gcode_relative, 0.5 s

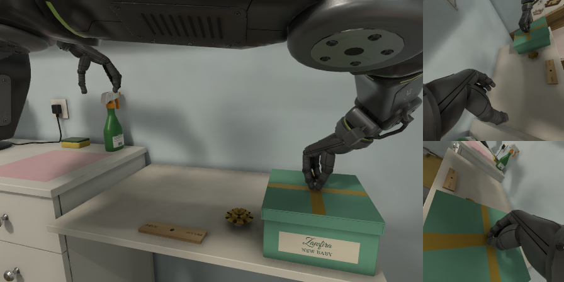R 482 -441 115, 4 3 -100, 41 91 4, 0, tips 12 35 104, 18 46 105, 3 47 106, -10 41 102, -23 42 92. L 382 73 312, 0 0 -100, -80 61 0, 59, tips 12 -3 105, 18 -75 106, 3 -75 105, -11 -76 103, -23 -77 91. Base. Camera -58 -512 326, 84 50 -22, 50 -86 -2

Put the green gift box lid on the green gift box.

T1 G91 G1 X0.6 Y0.4 Z2.7 A0.0 B0.0 C0.0 S15.1
T1 M100 (thumb) -1.0 -17.4 2.5
T1 M100 (index) 0.5 10.5 1.6
T1 M100 (middle) -0.5 10.2 0.9
T1 M100 (ring) 0.4 9.6 -1.1
T1 M100 (little) -0.1 11.5 0.0
T2 G91 G1 X0.0 Y0.0 Z0.0 A0.0 B0.0 C0.0 S59.5
